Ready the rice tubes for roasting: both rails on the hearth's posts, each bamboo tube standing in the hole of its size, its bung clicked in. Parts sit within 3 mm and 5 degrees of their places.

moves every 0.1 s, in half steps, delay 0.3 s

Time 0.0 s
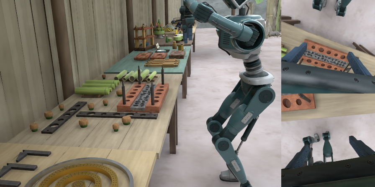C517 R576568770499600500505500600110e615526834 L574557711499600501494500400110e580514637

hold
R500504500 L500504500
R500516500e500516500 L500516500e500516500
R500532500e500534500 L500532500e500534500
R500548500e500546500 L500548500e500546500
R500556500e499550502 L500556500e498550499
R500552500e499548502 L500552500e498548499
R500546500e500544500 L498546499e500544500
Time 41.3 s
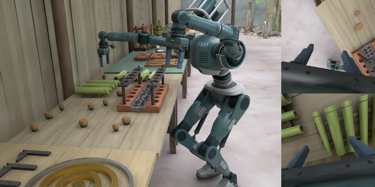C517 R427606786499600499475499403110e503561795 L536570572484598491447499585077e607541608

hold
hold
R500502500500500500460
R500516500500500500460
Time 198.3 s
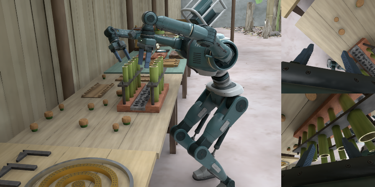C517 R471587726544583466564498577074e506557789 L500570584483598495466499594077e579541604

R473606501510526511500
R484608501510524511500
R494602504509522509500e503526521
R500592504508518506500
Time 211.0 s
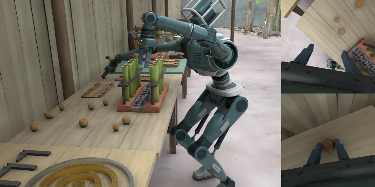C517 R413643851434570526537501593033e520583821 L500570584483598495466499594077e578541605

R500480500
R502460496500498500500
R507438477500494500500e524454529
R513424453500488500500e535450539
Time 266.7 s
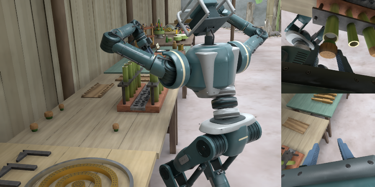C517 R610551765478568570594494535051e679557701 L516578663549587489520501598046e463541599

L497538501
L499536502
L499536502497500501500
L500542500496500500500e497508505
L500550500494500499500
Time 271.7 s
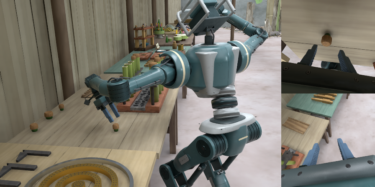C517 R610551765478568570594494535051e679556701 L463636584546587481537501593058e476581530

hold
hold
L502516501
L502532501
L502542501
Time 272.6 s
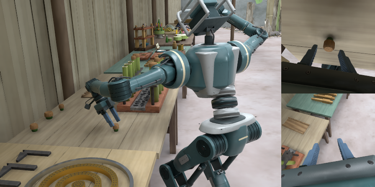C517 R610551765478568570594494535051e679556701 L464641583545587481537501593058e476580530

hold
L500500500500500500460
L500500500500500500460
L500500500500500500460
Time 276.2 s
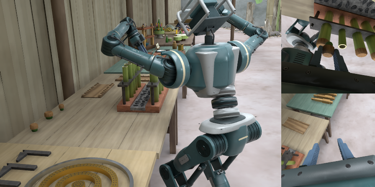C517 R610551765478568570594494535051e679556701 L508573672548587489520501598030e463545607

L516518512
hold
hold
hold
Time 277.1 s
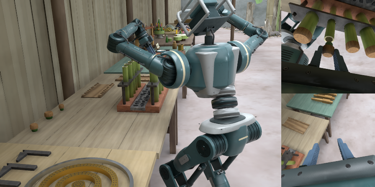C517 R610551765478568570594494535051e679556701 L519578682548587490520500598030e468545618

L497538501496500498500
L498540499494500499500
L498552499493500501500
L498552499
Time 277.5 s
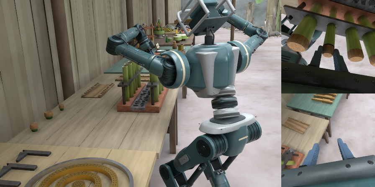C517 R610551766478568570594494535051e679556701 L520586682548587490520500598030e467548617

L498546499
L498534499
L498522499497500505500
L498520499
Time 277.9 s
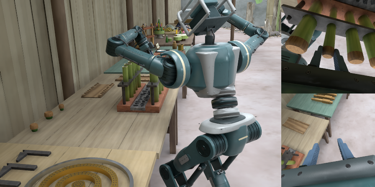C517 R611551765478567571594494535051e679556701 L520587682551586490519500598030e466549618

hold
hold
hold
L500510500499500502520
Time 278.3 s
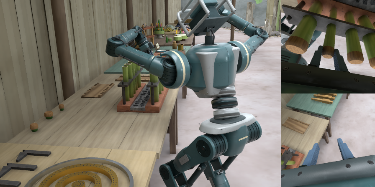C517 R610551765478568570594494535051e679557701 L520587682550586490519500598030e466550617

L500502500500500500500
L502492501
hold
hold
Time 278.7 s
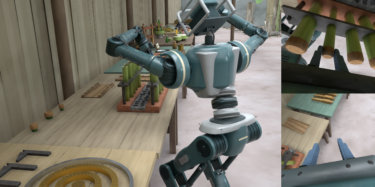C517 R610551765478567570594494535051e679557701 L519588682550586489519501598035e466550617

hold
hold
hold
hold
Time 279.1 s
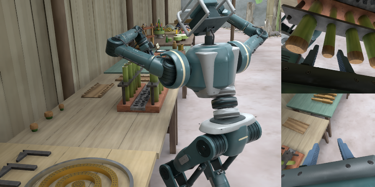C517 R610551765478568570594494535051e679556701 L520587682550586490519500598050e466549617

hold
L486486502501500498524
L467472504500500500500
L441462503502500505500
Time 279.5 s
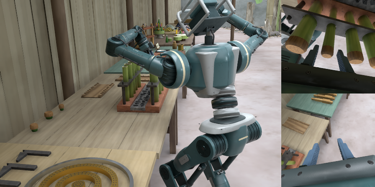C517 R610551765478568570594494535051e679556701 L520587682550586490519500598050e466549617

L420464500502502510500
L400476491504502515500
L389492481504502520500
L384504474505504522500
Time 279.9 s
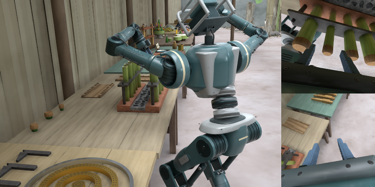C517 R610551766478568570594494535051e679556701 L513582682549586490519500598072e466548616

L386512471505504522500e487496463
L386520471504504524500
L387524469506504525500
L388528470506504525500
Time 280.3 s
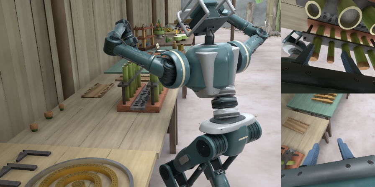C517 R610551765478568570594494535051e679556701 L491579679538592492521500598074e464547611

L389528468506504525500
L389532468505504527500
L389536468507504528500
L391540469507504528500
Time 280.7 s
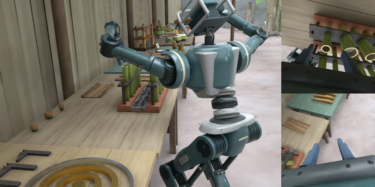C517 R610551765478568570594494535051e679557701 L467584672521598495524500597074e461548602

L393540470508506526500e489516457
L394542468510506527500e490516456
L394542468509504528500
L396546467509504528500
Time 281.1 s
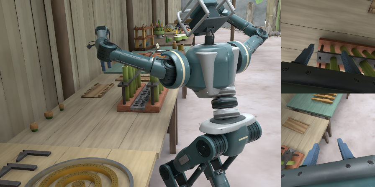C517 R610551765478568570594494535051e679557701 L444591665503600499527501596074e458552594

L397548469510504527500
L398552468510504527500
L400552468510504527500
L400554468510504527500
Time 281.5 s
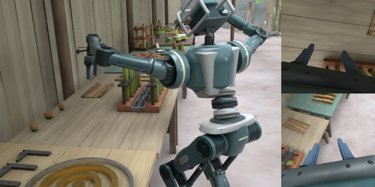C517 R610551765478568570594494535051e679557701 L425598659486599504530501595074e456556586

L403554467509504524500
L404556468509504524500e499522479
L406558469509502522500
L409560468509502522500
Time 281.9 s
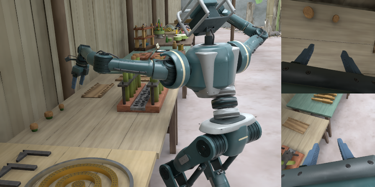C517 R610551765478568570594494535051e679557701 L401610652466593512534501594074e455563578

L409564468509502522500
L412562470510502520500
L420558473509502518500
L435546478507500514500
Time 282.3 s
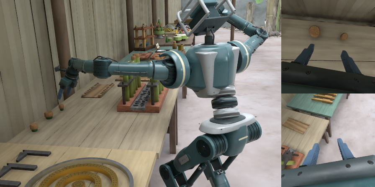C517 R610551765478568570594494535051e679556701 L382622645452586518536501593074e454568576

L452532484504500511500
L475516493
hold
L499500502
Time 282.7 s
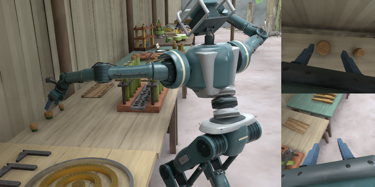C517 R610551765478568570594494535051e679556701 L366634638442578523538501593074e454575579

hold
hold
hold
hold
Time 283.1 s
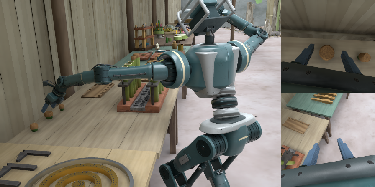C517 R610551765478568570594494535051e679556701 L362636637440577523538501593074e454576580

hold
L501500503
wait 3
L499516497502498501500
L499532497
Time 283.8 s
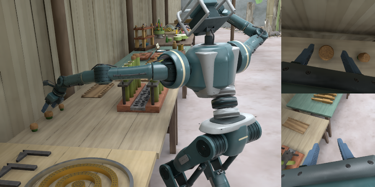C517 R610551766478568570594494535051e679556701 L362637638440577523538501593074e454576581

L498542499
L499536502
L500522500
hold
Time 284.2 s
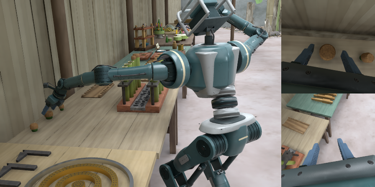C517 R610551765478568570594494535051e679556701 L362641637440576523537500593074e454578581

hold
hold
hold
L500500500500500500460
L500500500500500500460
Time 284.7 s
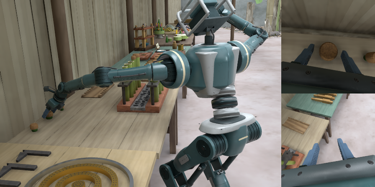C517 R610551766478568570594494535051e679556701 L362645637440576524537500593074e454580583

L500500500500500500460
L500500500500500500460
L500500500500500500460
L500500500500500500490
L500496500500500500490
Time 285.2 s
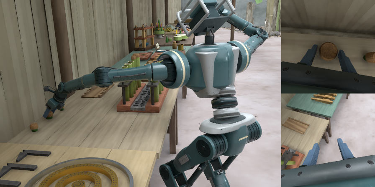C517 R610551765478568570594494535051e679556701 L362645637440576524537500593058e454580583

L500480500500500500490
L504460502500500500490
L520438509
L538424518
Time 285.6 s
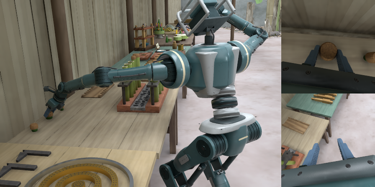C517 R610551766478568570594494535051e679556701 L362644637440576524537500593046e454580583

L557420525500502500500e504458458
L570422531500504500500
L578428537500510500500
L581432540500518500500
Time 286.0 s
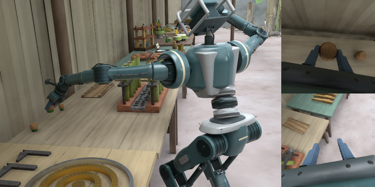C517 R610551766478568570594494535051e679556701 L366633639440576524537500593046e454574577

L583436544500522500500
L587438545498524499500
L589440546499526497500
L590444544501528498500
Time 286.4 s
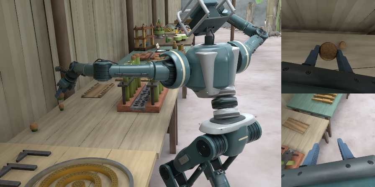C517 R610551766478568570594494535051e679557701 L379619645440576527541501591046e455569569

L591446547500530500500
L592448548500530500500e502482501
L594448549501530498500
L595450547501530498500
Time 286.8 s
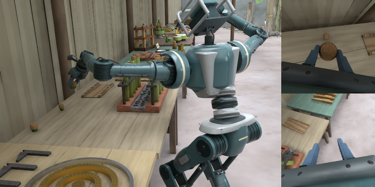C517 R610551766478568570594494535051e679557701 L399605656447576538559501581046e456567565

L595454547498530499500
L595454547498530499500
L597456548500528500500
L597458548500528500500e502468529
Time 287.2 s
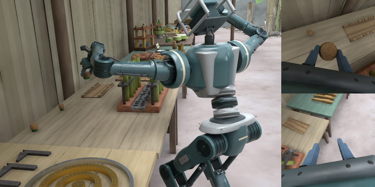C517 R610551765478568570594494535051e679556701 L419594666456576548574500567046e457564566

L600462547500528500500
L600464547501526498500
L602470546501524498500
L603476544500520500500
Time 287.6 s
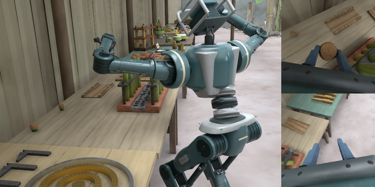C517 R610551765478568570594494535051e679556701 L439585676467576556587501550046e456559571

L601482539500514500500
L593488533e511466547
L575494524e511470538
L554500517e509480528
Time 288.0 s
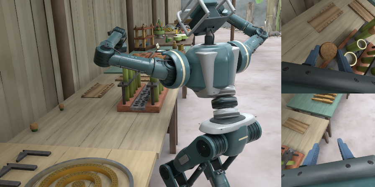C517 R610551765478568570594494535051e679556701 L460578685477576561594501535046e457553580

L530502507
hold
L500500500500502500500
hold
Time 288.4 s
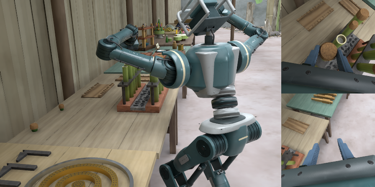C517 R610551766478568570594494535051e679556701 L476577691479576561595500532046e459547589

hold
L497514501
L497528501
L497536501
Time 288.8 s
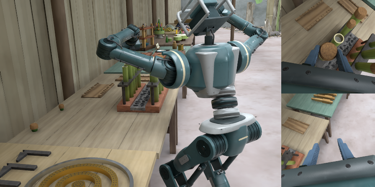C517 R610551765478568570594494535051e679557701 L477577691480576561595500531046e459547589

L500536500
L500536500498500499500
L501544498495500497500
L498554499491500496500
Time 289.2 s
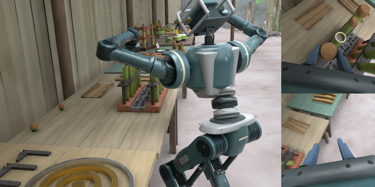C517 R610551765478568570594494535051e679557701 L477581691480576561595500531046e458549589

L499560497489500495500
L498560499
L500556500
L500538500
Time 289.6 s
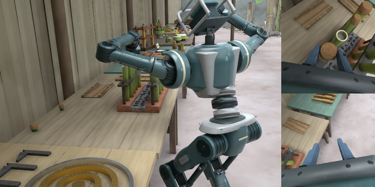C517 R611551765478567571594494535051e679556701 L477584691479575563595500531046e458551588

L500526500489500495500
L499524502491500496500
hold
hold
